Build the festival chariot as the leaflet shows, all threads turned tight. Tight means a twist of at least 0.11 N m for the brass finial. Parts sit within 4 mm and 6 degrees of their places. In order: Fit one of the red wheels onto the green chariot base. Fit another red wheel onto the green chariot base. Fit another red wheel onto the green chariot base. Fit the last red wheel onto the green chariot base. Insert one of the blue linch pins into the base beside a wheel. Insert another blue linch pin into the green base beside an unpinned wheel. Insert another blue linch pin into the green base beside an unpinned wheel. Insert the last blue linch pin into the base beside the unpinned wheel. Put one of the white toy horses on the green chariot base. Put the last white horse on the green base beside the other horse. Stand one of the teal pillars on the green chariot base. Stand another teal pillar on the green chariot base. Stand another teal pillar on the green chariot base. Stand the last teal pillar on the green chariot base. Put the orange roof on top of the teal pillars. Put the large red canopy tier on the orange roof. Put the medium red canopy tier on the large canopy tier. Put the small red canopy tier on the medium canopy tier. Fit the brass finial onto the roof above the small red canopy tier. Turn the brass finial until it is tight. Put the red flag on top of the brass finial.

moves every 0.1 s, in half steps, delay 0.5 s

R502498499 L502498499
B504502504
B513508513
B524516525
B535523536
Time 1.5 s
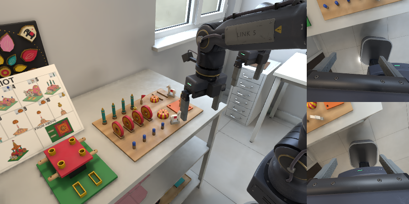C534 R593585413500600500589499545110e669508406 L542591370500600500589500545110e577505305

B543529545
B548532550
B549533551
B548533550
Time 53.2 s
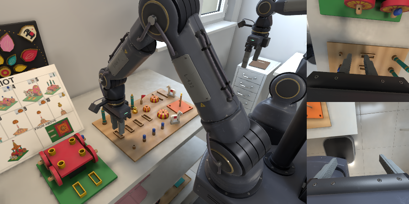C534 R616585457500600500571499570110e670510401 L477630392500600500430500572031e512515352

L522502502
L506500500
hold
hold
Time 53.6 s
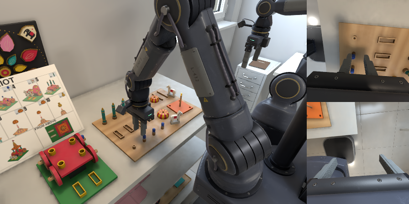C534 R616585457500600500571499570110e670510401 L496633395500600500430500572031e519512355

hold
L500514498
L499530498
L499534498502498500500
L499528498
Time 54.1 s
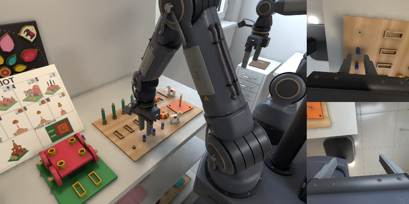C534 R616585457500600500571499570110e670510401 L500634395500600500430500572031e521511356

L501514496
hold
hold
L500500498500500500469
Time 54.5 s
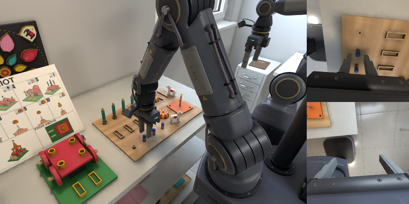C534 R616585457500600500571500570110e670510401 L500638395500600500430500572031e520512358

hold
hold
hold
hold
hold
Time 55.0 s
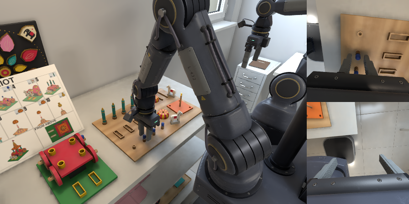C534 R616585457500600500571499570110e670510401 L500641395500600501430500571031e518514361

hold
hold
L500480498
L499458498
L484440490
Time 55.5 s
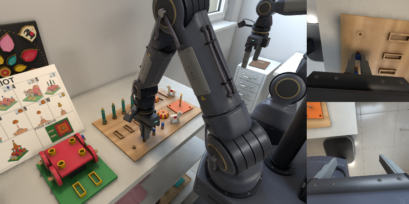C534 R616585457500600500571499570110e670510401 L500641395500600501430500571011e518514361

L468432480
L448432468
L433442462
L423454456
L417466452
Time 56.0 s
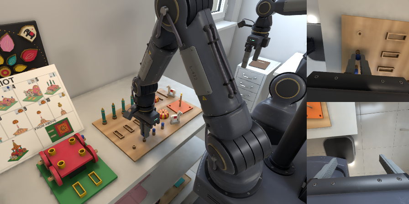C534 R616585457500600500571500570110e670510401 L499637395500600501430500571011e520512358

L415476452
L413484451
L415494454
L419504455
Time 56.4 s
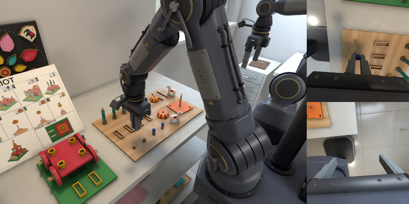C534 R616585457500600500571500570110e670510401 L489623389500600501430500571011e521508345

L439524464
L464542479
L485544492
L499536498
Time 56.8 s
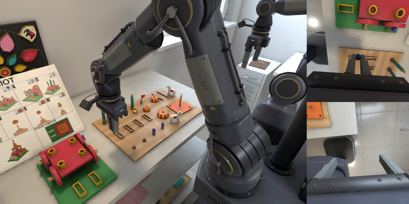C534 R616585457500600500571500570110e670510401 L470617379501600501430500571011e517509340

L502520499
hold
hold
L500504500500502500500
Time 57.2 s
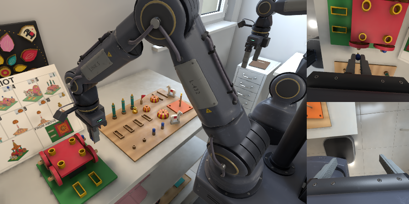C534 R616585456500600500571499570110e670510401 L456623371501600501430500571011e509514342

L500510500
L502514500
L502512499
hold
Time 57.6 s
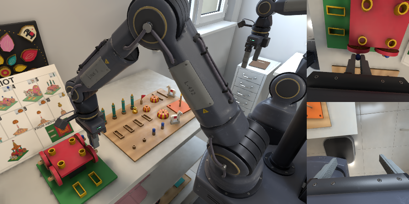C534 R616585457500600500571499570110e670510401 L456628371500600501430500571011e507516344

L502502499
hold
hold
L502506499
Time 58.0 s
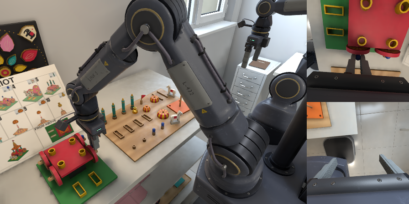C534 R616585457500600500571499570110e670510401 L456630372500600500430500572011e506517344

L502510499
L502506499
L502498500500500500510
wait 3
L500496498
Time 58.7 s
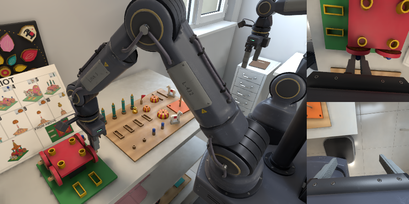C534 R616585456500600500571499570110e670510401 L456631371500600500430500572011e505517345

L500486498
L500478498
L503476497
L503478497
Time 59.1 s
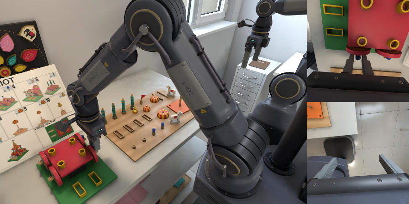C534 R616585457500600500571499570110e670510401 L456631372500600500430500572021e506517345

L502486499
hold
hold
L500498498500500500479
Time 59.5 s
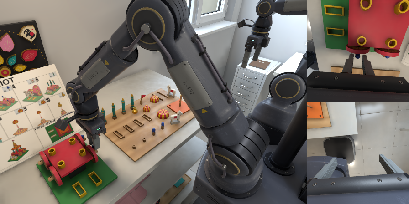C534 R616585457500600500571499570110e670510401 L456628372500600500430500572021e507516344

hold
hold
hold
hold
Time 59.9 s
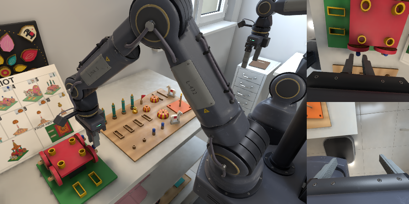C534 R616585457500600500571499570110e670510401 L456625371500600500430500572021e508515343

hold
L502502499
L502510499
L500518500
L500522500
L502526499
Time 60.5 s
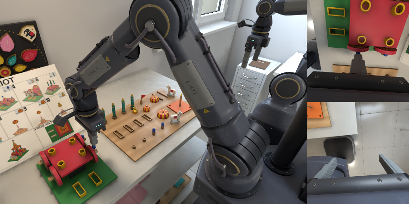C534 R616585457500600500571499570110e670510401 L456625371500600500430500572000e508515343

L502530499
L502528499
L502520500
L502520500
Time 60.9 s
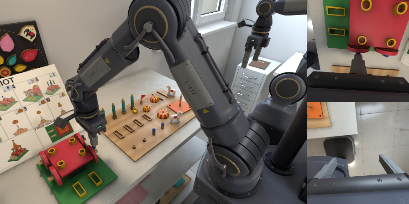C534 R616585457500600500571499570110e670510401 L456627371500600500430500572000e507516344

hold
hold
L502500499
L502478499500504498531
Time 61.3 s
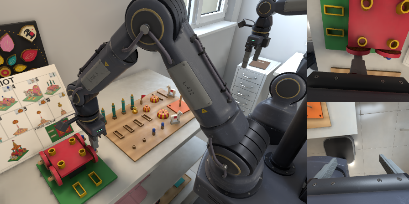C534 R616585456500600500571500570110e670510401 L456630371500600500430500572000e506517345

L502454500502522499500
L504442501502544500500
L510448502500564500500
L515460506500578500500
L520470511500582500500
